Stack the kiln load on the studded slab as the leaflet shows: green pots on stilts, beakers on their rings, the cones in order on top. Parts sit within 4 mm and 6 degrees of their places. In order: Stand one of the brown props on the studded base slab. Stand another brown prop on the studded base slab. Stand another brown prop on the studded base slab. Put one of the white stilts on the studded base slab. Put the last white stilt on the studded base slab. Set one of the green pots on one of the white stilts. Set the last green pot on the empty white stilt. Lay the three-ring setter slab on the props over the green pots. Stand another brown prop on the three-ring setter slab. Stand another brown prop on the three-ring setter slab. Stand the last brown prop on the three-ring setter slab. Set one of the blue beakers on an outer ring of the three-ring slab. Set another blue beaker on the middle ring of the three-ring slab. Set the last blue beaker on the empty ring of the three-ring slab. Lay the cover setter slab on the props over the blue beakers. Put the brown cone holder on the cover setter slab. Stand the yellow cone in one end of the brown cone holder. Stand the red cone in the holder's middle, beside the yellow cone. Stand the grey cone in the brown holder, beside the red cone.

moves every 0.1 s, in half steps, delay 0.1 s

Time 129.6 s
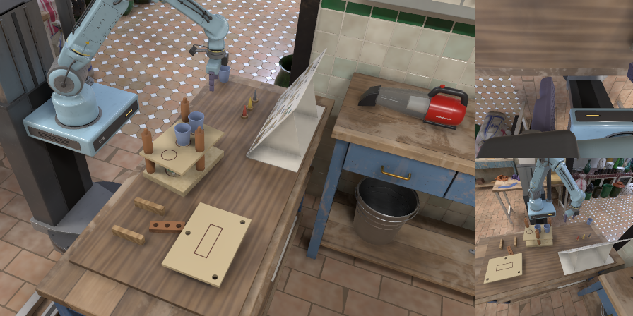C543 R490717595500600500484500401071e426622572

R520518601500508500500
R517518603500508500500
R515520602500508500500
R511518603500508500500
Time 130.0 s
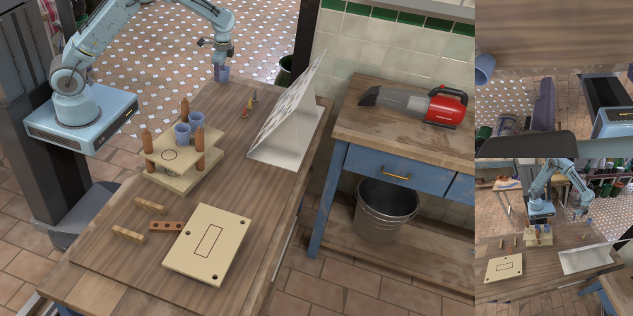C543 R494721617500600500478500403071e432630585

R511518603500506498500
R511520601500506498500
R509524601500508500500
R507526600500508500500
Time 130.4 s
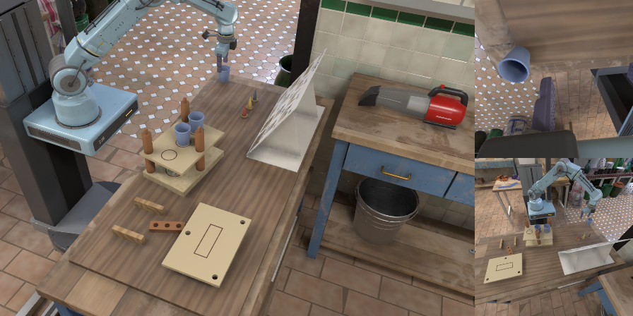C543 R496725640500600500472500404071e436640599

R508532598500508500500
R508540590500508500500
R507546576500508498500
R505544550
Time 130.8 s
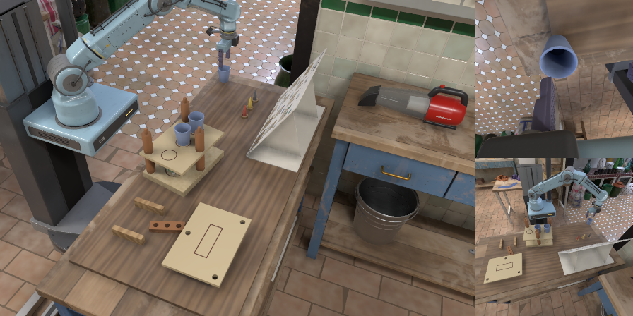C543 R498733659500600499466499406071e438654613

R502538525500502500500
R501522506502502500500
R500506502
hold
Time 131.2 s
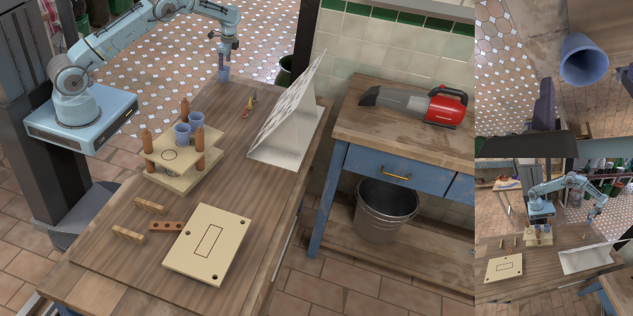C543 R498739663500600500465500406071e440659615

hold
R499514498
R497530495500500498489
R495540495
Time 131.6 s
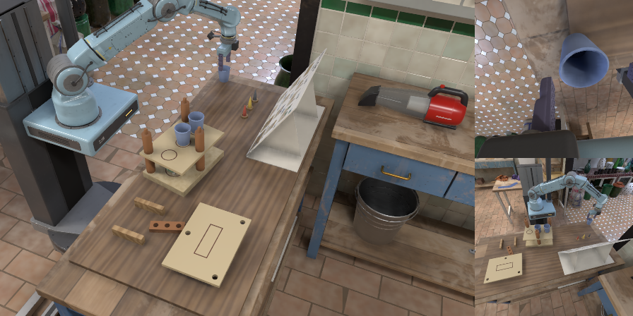C543 R498742662500600500465500406071e440659615

R497538495
R497532495
R499524496
hold
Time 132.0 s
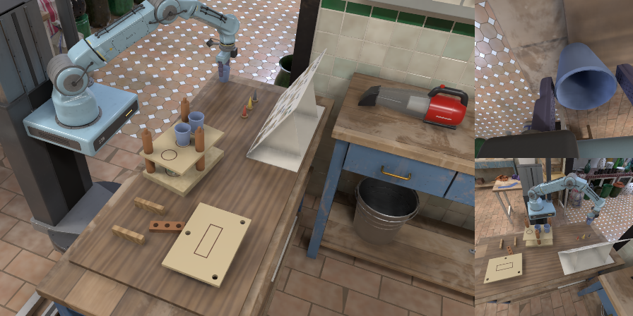C543 R497749661501600500465501406060e441662616

hold
R500500500500500500484
hold
hold
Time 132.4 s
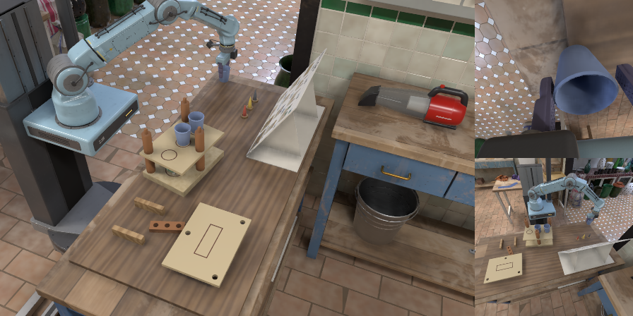C543 R497749661501600500465501406052e441662616

hold
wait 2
R500500500500500500493
hold
R500500500500500500504
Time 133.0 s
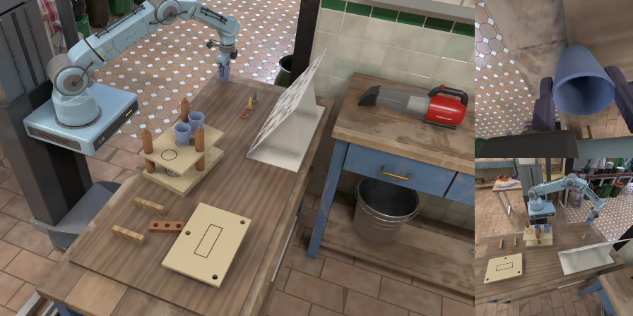C543 R497749661501600500465501406049e441662616

hold
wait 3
R500480498500496500500
R501458496500492500500
R504432482500482500500
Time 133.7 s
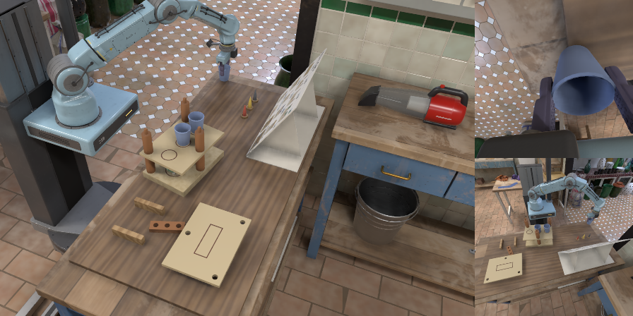C543 R498745661501600501468501405049e440659615

R505418470500472500500
R507406463500468502500
R508404459500468502500
R508404459500468500500
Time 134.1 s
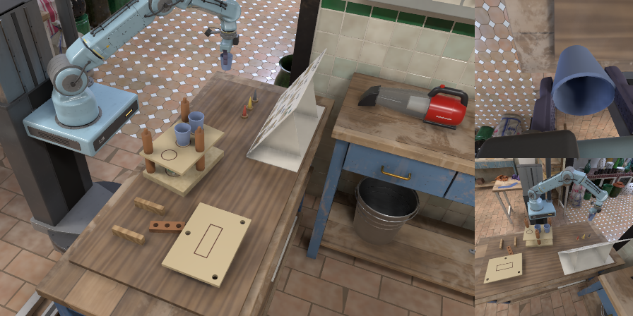C543 R499725653500600501490501401049e438648607

R508402457500466500500
R508404459500466500500
R510404459500466502500
R510402457500466500500
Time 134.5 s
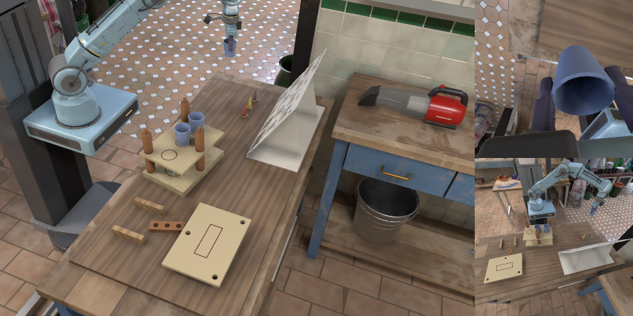C543 R500704644500600501516501401049e435639598

R510404459500466500500
R508408459500468500500
R507418461500472502500
R506442466500478502500
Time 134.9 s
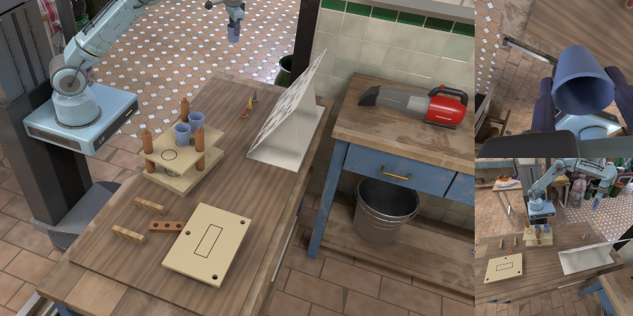C543 R502684635500600501539501408049e433634593

R505472477500484500500
R503490488500490500500
hold
hold
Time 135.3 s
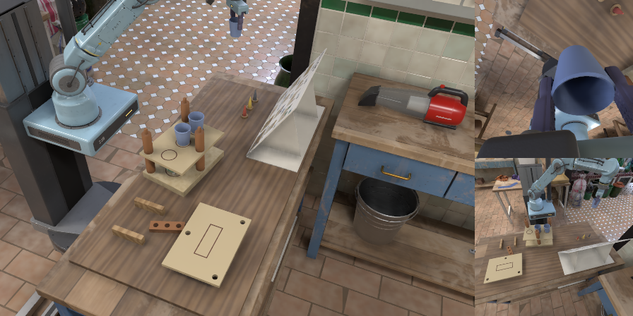C543 R503680632500600501546501411049e433633591

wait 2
B500496500
B500490500
B500482500
B500474500
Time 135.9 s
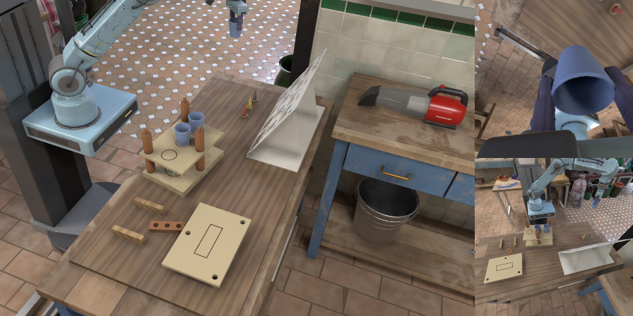C543 R502680629500600501546501411049e431633587

B500467500
B500461500
B500455500
B500449500
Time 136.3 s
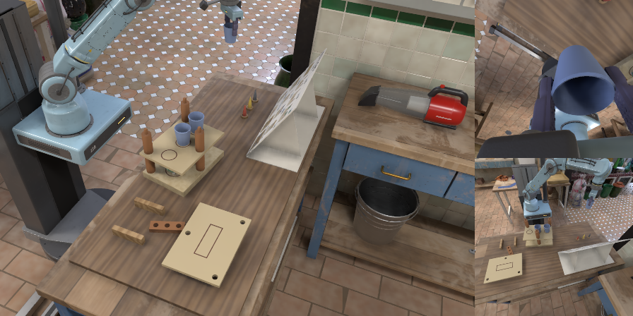C543 R496680615500600501546501411049e425633571

B500445500
B500440500
B500437500
B501435500
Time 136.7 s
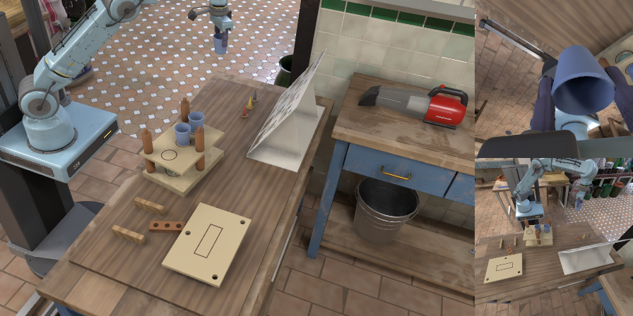C543 R487680591500600501546501411049e416633547

B501432500
B499432499
B500431500
B501432500
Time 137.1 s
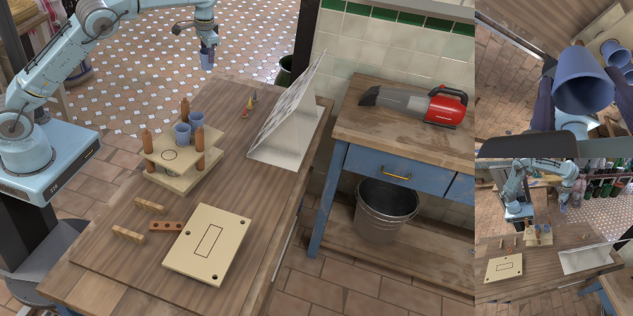C543 R476680564500600501546501411049e405633519

B500433500
B500436500
B500439500
B500443500
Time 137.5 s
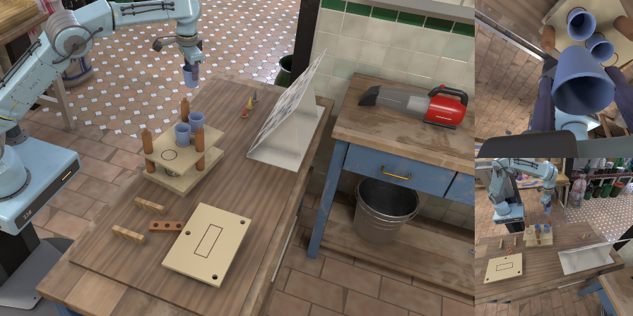C543 R466680536500600501546501411049e395633493

B500447500
B500452500
B500458500
B500464500
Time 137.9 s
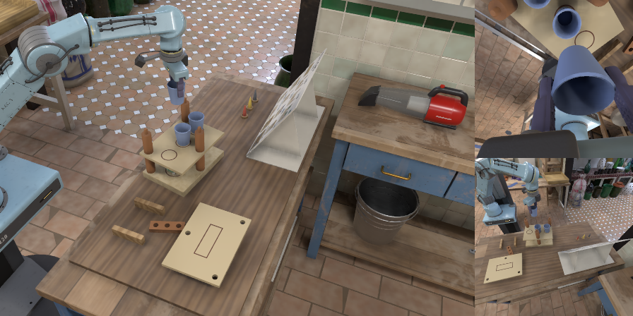C543 R458680515500600501546501411049e388633473

B500471500
B500478500
B500486500
B500494500
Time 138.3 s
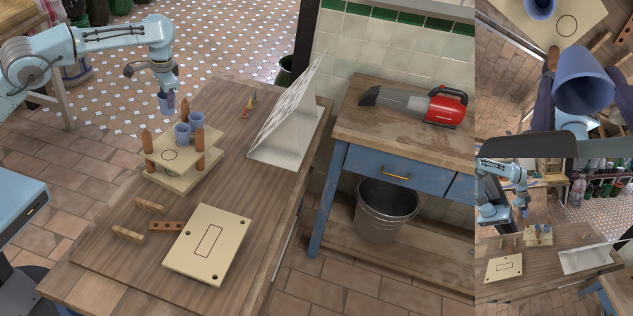C543 R454680504500600501546501411049e384633463

hold
hold
hold
hold
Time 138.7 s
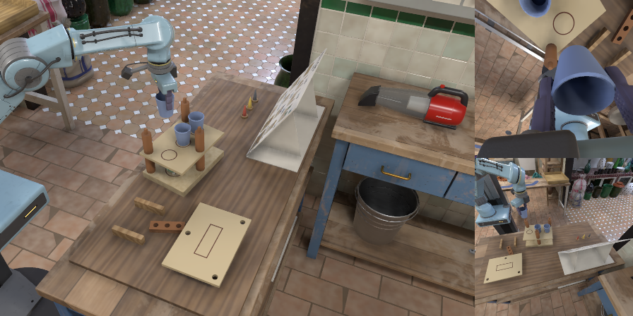C543 R454680504500600501546501411049e384633463

R500516500
R500538502
R500560502
R500578502
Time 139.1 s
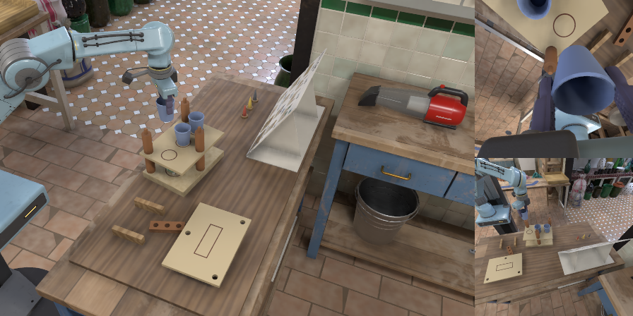C543 R454688504500600501546501411049e384633463

R500590502
R499594504
R497588503
R497582503
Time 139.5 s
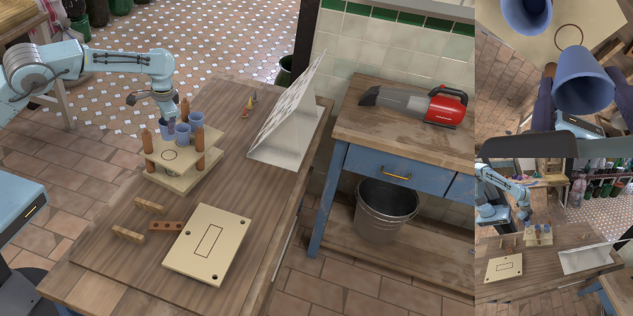C543 R453708505499600501546501411049e388637463

R500562502500500498500
R500540502
R498520500
hold
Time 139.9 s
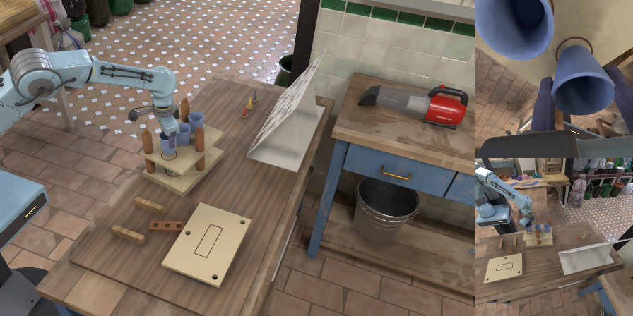C543 R453718505500600501546501411049e390639464

hold
hold
R500508500502500500500
R498516500503500503500
R499518498
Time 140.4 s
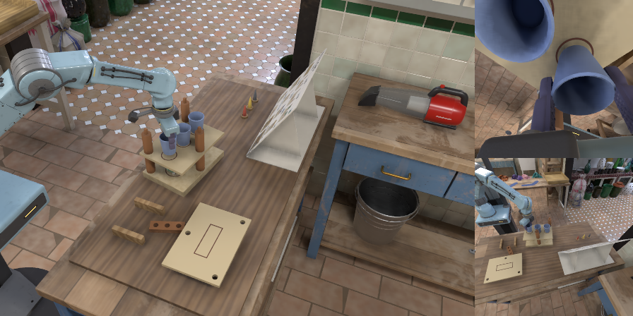C543 R453719505500600502546502411049e390640463

R500514498
R500508500
hold
hold
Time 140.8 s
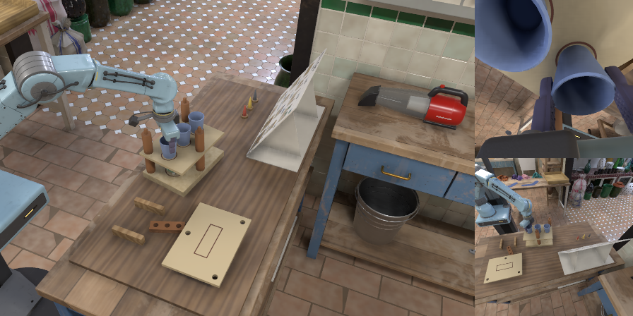C543 R453722505499600503546503411049e391641463

R500502500500500500514
hold
hold
hold
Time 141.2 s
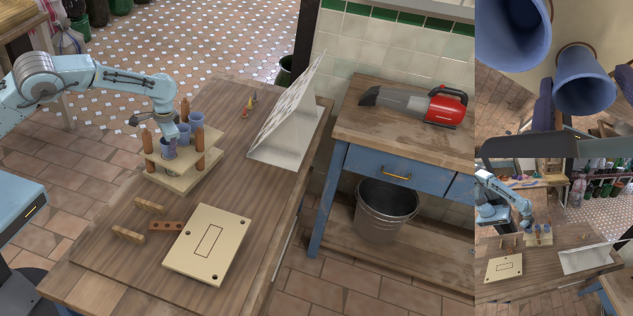C543 R453722505499600502546503411063e391641463

hold
hold
R497486503
R497468505
R499448504499494498500
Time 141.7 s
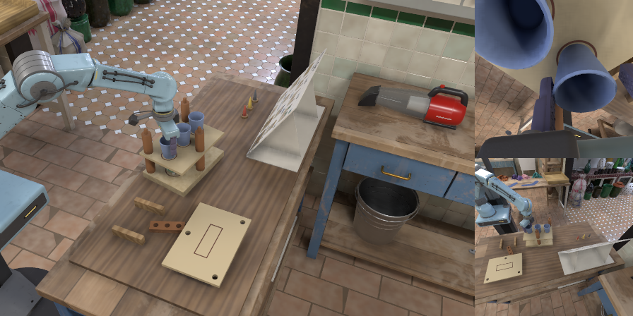C543 R453719506499600503546503411063e390639463

R500440498493486496500
R504446482489478493500
R508464465486472491500
R515488446484468488500
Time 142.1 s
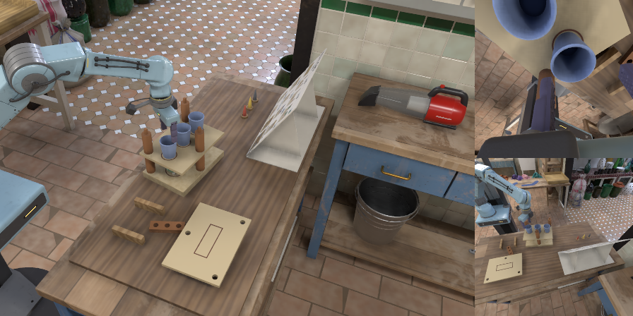C543 R454708502504600495559494420063e386635462

R516504438484468488469
R515514434486468489500
R515518436487468487500
R516518438487468485500
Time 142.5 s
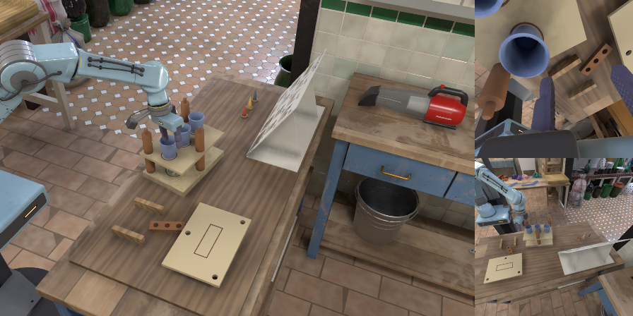C543 R457710488516598487576479438043e384631457

R516520438490468483500
R516520438490468483500
R514520438490468483500
R516520442492468482500
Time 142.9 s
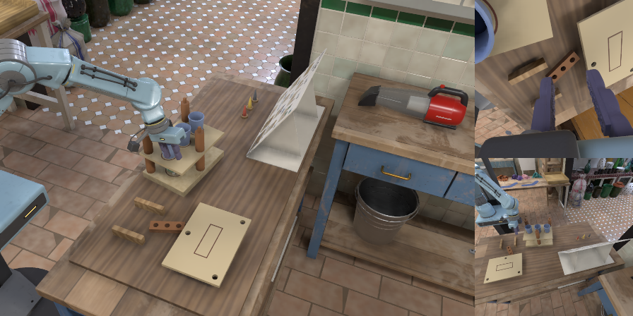C543 R461715475532594485585465460032e382627451

R516520440494468480500
R516520438494470480500
R516520440494470480500
R516520442496468481500
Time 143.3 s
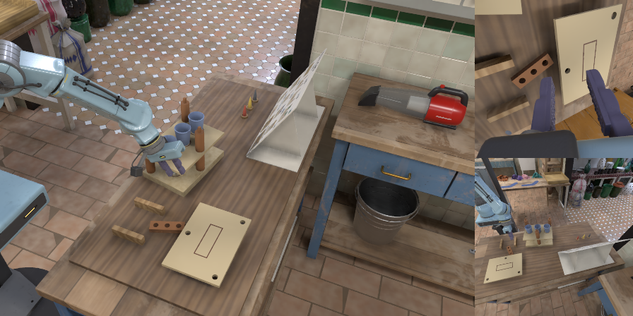C543 R464719461548587490585451483032e380625445

R516520442498468481500
R514518448500472484500
R512516456499474485500
R512516456500474484500
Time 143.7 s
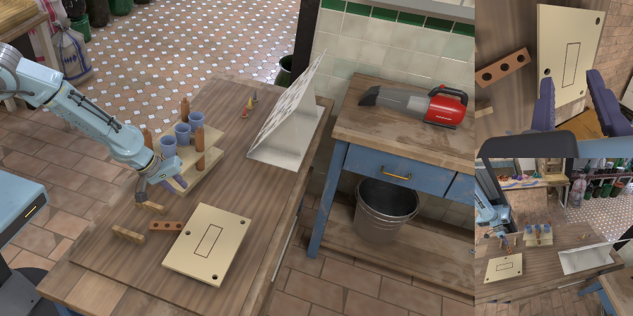C543 R467723450560580501580440502032e380625444

R512518449502470482500e515518534
R515516446503466480500
R516518438503468480500
R515518444505468481500
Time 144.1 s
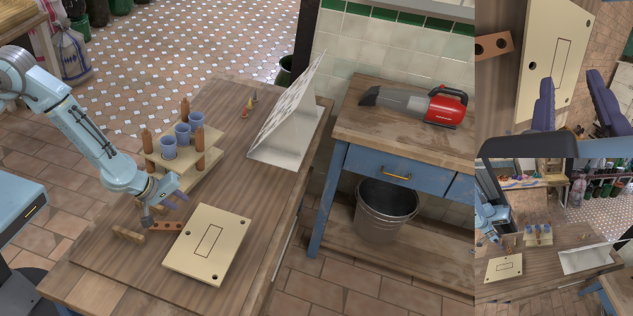C543 R470727438568571517569430519032e385630446

R513520444508468481500
R513520444508468481500
R513520444508468481500
R513518445510468482500
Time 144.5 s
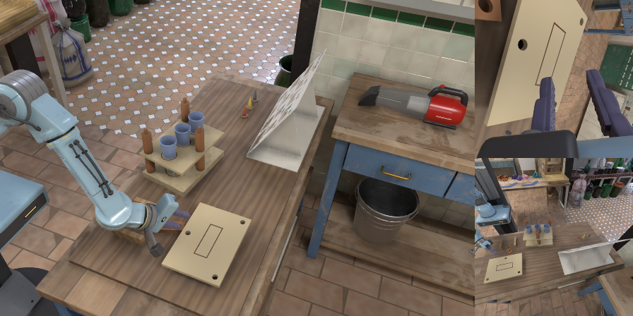C543 R473731426571560537552420529032e393637430

R511520443512468484500
R509520445514468485500
R508520446514468485500
R509522445516468485500
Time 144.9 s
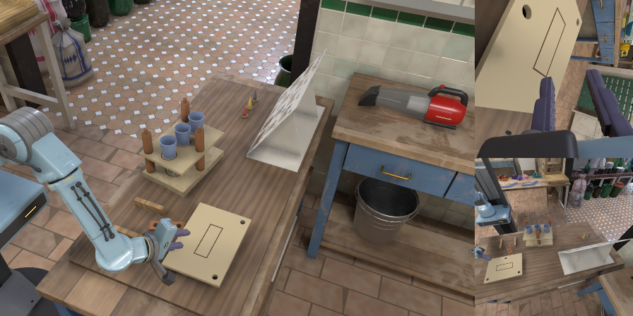C543 R475735414566547559534412533032e398649411

R508524446515466487500
R508528448515468487500
R507532450517468488500
R504536456517470490500
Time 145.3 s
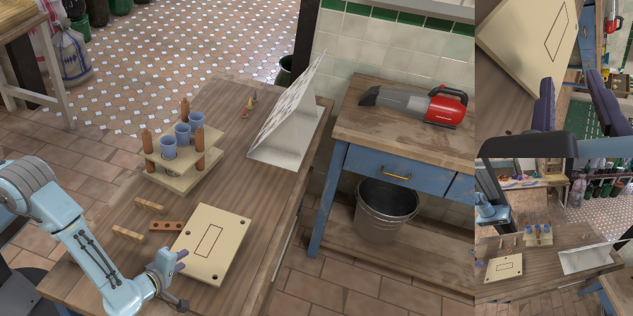C543 R477741403552533578517406528032e401669393

R502542464516470491500
R502540476514474493500
R499534485512482494500
R499520496507488496500
